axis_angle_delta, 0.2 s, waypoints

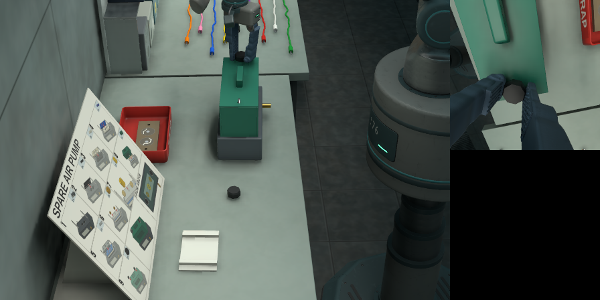R 456 -262 177, 1 0 -100, 68 -74 0, 29. Camera 965 1348 1146, -22 -77 -60, -95 30 -2

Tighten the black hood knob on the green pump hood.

position: -0.4 -0.3 0.1; rotation: -0.02 0.02 -1.00 23.7; gripper: 0.1
